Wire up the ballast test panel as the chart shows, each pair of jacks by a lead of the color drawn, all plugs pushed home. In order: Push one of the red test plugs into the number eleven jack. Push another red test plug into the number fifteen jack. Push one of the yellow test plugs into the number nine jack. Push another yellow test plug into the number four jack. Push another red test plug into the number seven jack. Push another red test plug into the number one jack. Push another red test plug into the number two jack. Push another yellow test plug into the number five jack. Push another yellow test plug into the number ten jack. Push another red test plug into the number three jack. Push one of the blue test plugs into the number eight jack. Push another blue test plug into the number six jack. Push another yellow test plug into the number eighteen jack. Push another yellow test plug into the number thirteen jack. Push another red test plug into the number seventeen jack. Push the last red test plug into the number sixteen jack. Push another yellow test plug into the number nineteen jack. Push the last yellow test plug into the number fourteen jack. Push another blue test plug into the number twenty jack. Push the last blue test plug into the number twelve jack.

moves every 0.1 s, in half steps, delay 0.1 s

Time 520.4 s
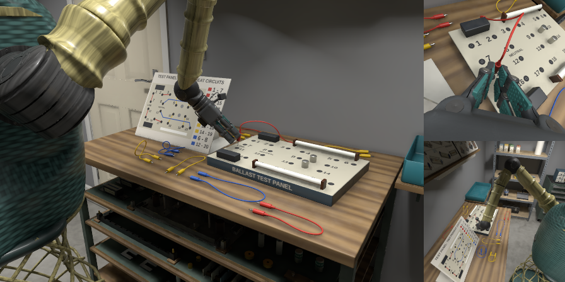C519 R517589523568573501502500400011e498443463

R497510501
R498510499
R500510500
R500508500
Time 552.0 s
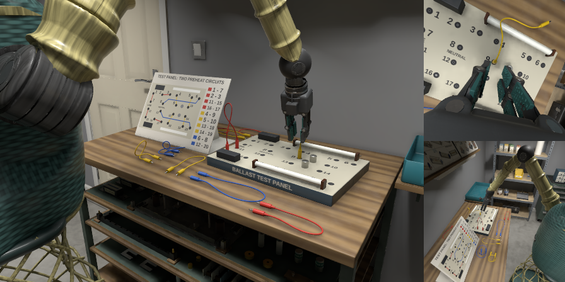C519 R568575489515596525587500451026e494424442

R582484525474430507500e543554533
R583490531474430502500
R582494532477430499500
R581496534477430495500
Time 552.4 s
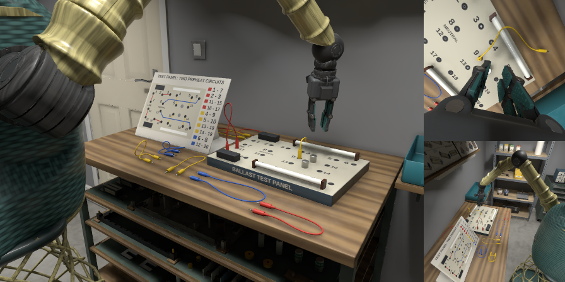C519 R585569494500600510600500501026e501434449

R580496536477432492500
R577494539479432488500
R575494539481430485500
R573496538482430483500
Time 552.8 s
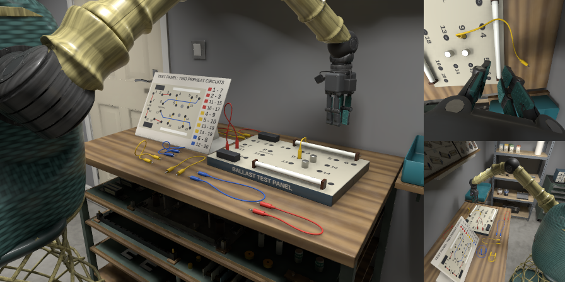C519 R603568501504600493586501551026e510448456

R572498540484430480500
R569508541487430477500
R561520538489432476500
R548536532494432477500
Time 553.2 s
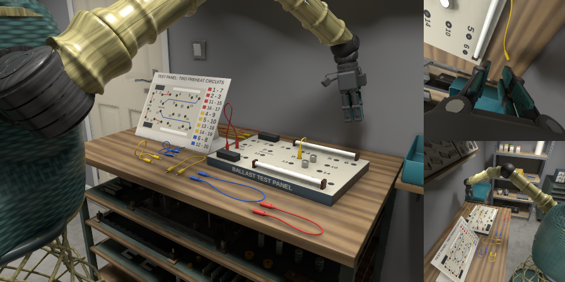C519 R619568509522597487548501588026e514458461

R537548527497432476500
R521552519500442478500
R508548513503452481500
R498536506503466485500
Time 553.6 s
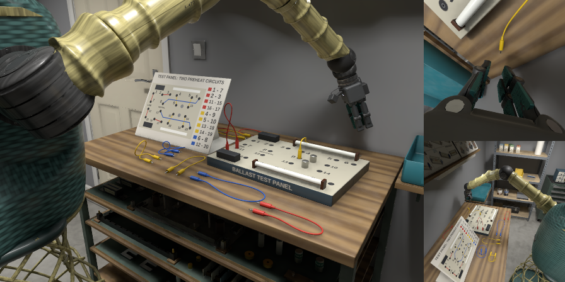C519 R628578515541591498502501600026e517462461

R493526503503480492500
R495512504502492497500
R499504502
hold
